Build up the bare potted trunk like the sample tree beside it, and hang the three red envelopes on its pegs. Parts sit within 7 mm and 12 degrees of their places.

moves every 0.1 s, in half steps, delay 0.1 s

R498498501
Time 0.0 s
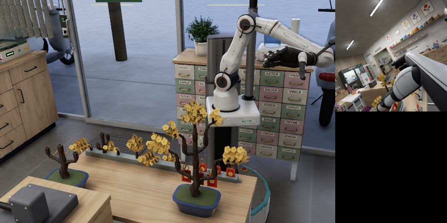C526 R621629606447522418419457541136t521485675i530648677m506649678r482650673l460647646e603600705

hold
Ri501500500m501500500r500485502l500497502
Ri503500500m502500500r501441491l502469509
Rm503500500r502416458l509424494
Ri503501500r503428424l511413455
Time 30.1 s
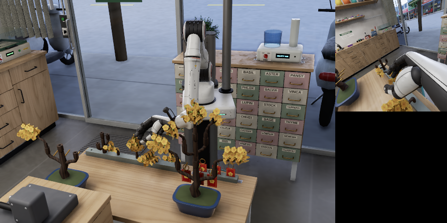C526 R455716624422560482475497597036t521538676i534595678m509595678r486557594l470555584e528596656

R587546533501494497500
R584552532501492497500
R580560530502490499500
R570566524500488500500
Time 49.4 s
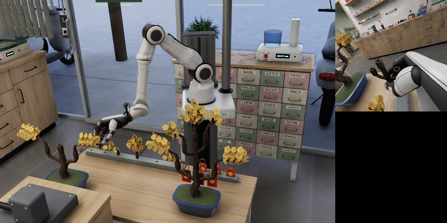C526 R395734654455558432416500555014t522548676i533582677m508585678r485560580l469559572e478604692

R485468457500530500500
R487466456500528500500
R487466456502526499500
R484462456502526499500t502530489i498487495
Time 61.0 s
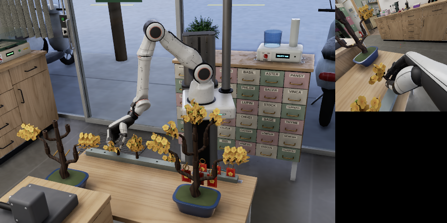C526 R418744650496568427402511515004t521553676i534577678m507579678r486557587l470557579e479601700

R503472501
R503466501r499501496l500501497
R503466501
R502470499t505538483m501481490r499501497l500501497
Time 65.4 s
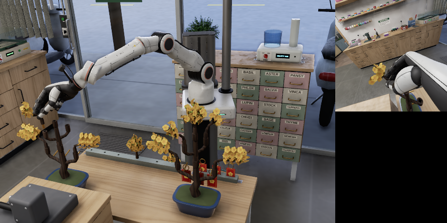C526 R352658586445565448434504575004t521553676i534577678m509579678r486560580l469559572e489609665

hold
hold
R503496505
hold
hold
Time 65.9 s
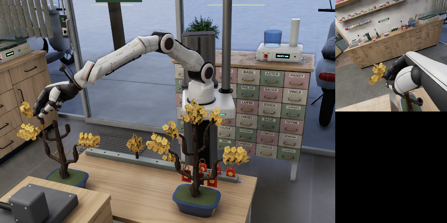C526 R352658586445565448434504575004t521553676i534577678m509579678r486560580l469559572e489609665

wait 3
Rt506538483m498480489r500501499
hold
hold
R502506503497500499500
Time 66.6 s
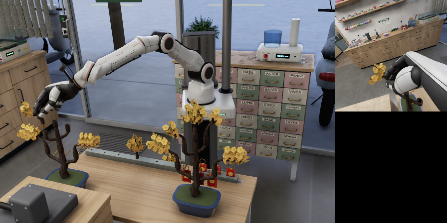C526 R352658586445565448434504575004t522553676i534577678m508579678r486561579l469559572e489608665

R501514502496500498500
R501516502
R504512502
R504512502
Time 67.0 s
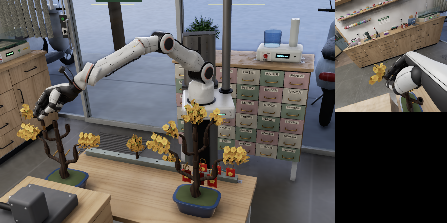C526 R352661586445565447434506575004t522553676i534577678m506579678r486561579l469559572e489609665

R504508502
R502506503
hold
hold
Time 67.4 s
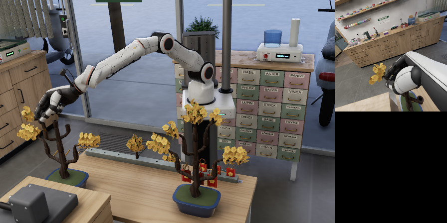C526 R352663586445565447434506575004t522553676i534577678m506579678r486561579l469559572e488609665

hold
R504506502500504500500t502520493i498490496m501490495
R502518503t500501500i500499500m500499500
R501520502500504500500t500499500i500501500m500501500
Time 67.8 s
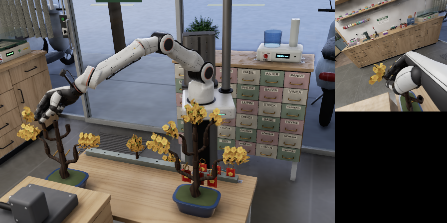C526 R352664587445565448435506576004t521553676i534577678m507579678r486561579l469559572e488609665

R502512503t500499500i500502500m499501500
Rt500499499i500502499m499502499
Rt500498500i500503500m499503500
Rt500492500i500510500m501509500r500498505l500498504
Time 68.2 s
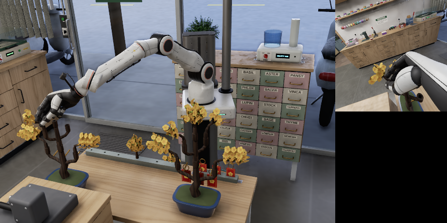C526 R352667587444565449437506577010t521550676i534580678m506581678r486561579l469559572e488611664

Rm502508500
Rt500495500r500498510l501497508
Rt500499500m502502500r500498507l501499505
R507492507t500497500i500504500m501504500r500500505l500500504
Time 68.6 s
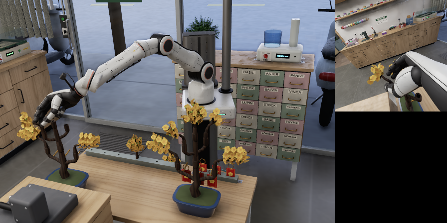C526 R352667587444565449437506577026t521543676i534589678m508590678r486558587l469556579e488611664

R519476519t500495500i500505500m501506500r500500503l500500502
R538464530i500505500m500505500r500500503l500500502
R560462538503502501500l501500502
R578476538506504501500r500499502l501500502
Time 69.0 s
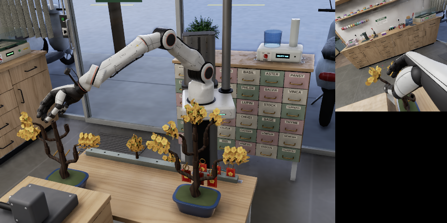C526 R358662591444565449437506577035t521538676i534595678m509595678r486558592l469556582e492605667

R594502528510506501500
R600528520512506500500l500499501
R597542512512504500500l500499501
R596546510512504500500
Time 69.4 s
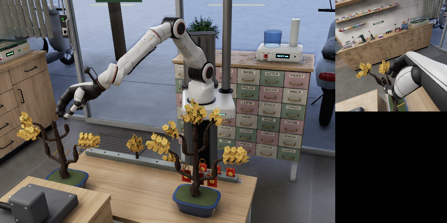C526 R377664597441567455439500580036t521538676i534595678m509595678r486557593l469556584e504593673

R599548511509504499500
R599548511509504499500
R598548514509504499500
R596548513508502497500
